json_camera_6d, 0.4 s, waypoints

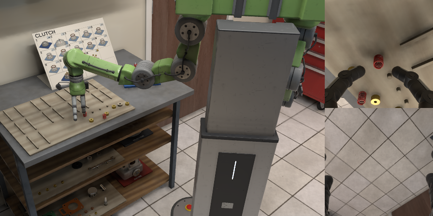R 605 -83 1769, -3 83 55, -100 -6 3, 126, tips 18 -74 147, 18 74 147, -18 74 147, -18 -74 147. L -378 2 1643, -3 83 55, -19 -55 82, 126, tips 18 102 130, 18 -104 128, -18 -26 146, -18 26 147. Base. Camera 976, 3 -83 -55
{"right": {"position": [0.605, -0.083, 1.769], "rotation": [-0.059, 0.549, -0.833, -0.998, -0.058, 0.032], "gripper": 0.126, "thumb": [0.018, -0.074, 0.147], "index": [0.018, 0.074, 0.147], "middle": [-0.018, 0.074, 0.147], "ring": [-0.018, -0.074, 0.147]}, "left": {"position": [-0.378, 0.002, 1.643], "rotation": [-0.981, 0.082, -0.178, -0.194, -0.546, 0.815], "gripper": 0.126, "thumb": [0.018, 0.102, 0.130], "index": [0.018, -0.104, 0.128], "middle": [-0.018, -0.026, 0.146], "ring": [-0.018, 0.026, 0.147]}, "base": [0.000, 0.000, 0.000]}

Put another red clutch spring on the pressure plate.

{"right": {"position": [0.605, -0.083, 1.769], "rotation": [-0.059, 0.549, -0.834, -0.998, -0.059, 0.032], "gripper": 0.126, "thumb": [0.018, -0.074, 0.147], "index": [0.018, 0.074, 0.147], "middle": [-0.018, 0.074, 0.147], "ring": [-0.018, -0.074, 0.147]}, "left": {"position": [-0.379, 0.019, 1.655], "rotation": [-0.980, 0.080, -0.180, -0.194, -0.547, 0.814], "gripper": 0.126, "thumb": [0.018, 0.102, 0.129], "index": [0.018, -0.105, 0.126], "middle": [-0.018, -0.026, 0.146], "ring": [-0.018, 0.026, 0.147]}, "base": [0.000, 0.000, 0.000]}
